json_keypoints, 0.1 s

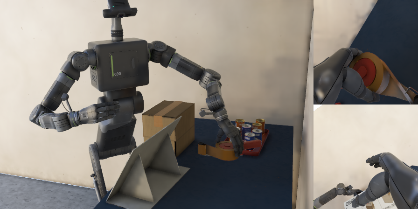R 431 -202 1128, 0 100 -1, 90 0 43, 96, tips 15 -12 123, 21 106 124, 4 106 125, -12 107 122, -28 105 102. L 585 277 882, -7 -3 -100, -97 -23 7, 96, tips 16 10 123, 21 -108 121, 5 -106 125, -12 -104 122, -28 -101 104. Base. Camera 1836 -669 1592, -86 41 -30, 44 90 -4
{"right": {"points": [431.1, -321.9, 1128.6, 379.1, -202.0, 1102.5, 483.7, -201.8, 1152.5], "thumb": [15.3, -12.3, 122.9], "index": [21.3, 105.7, 124.2], "middle": [4.1, 106.0, 125.3], "ring": [-12.4, 107.1, 122.0], "little": [-27.9, 104.6, 102.1]}, "left": {"points": [593.7, 280.2, 1002.0, 529.0, 263.8, 886.7, 641.6, 289.9, 878.0], "thumb": [16.3, 9.8, 122.6], "index": [21.3, -108.4, 121.0], "middle": [4.6, -105.9, 125.3], "ring": [-12.3, -103.6, 121.6], "little": [-27.7, -100.6, 104.3]}, "base": [0.0, 0.0, 0.000]}

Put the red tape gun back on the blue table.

{"right": {"points": [430.1, -322.9, 1126.3, 377.7, -202.9, 1101.6, 482.8, -202.9, 1150.7], "thumb": [15.5, -12.3, 122.9], "index": [21.3, 105.7, 124.3], "middle": [4.1, 106.2, 125.3], "ring": [-12.5, 107.0, 122.0], "little": [-27.9, 104.8, 102.1]}, "left": {"points": [594.5, 280.4, 994.6, 534.5, 265.0, 878.6, 639.0, 289.1, 871.2], "thumb": [12.9, -3.9, 123.6], "index": [20.7, -85.7, 125.8], "middle": [4.8, -85.5, 126.1], "ring": [-12.6, -103.3, 121.6], "little": [-27.9, -102.2, 104.0]}, "base": [0.1, 0.0, 0.000]}
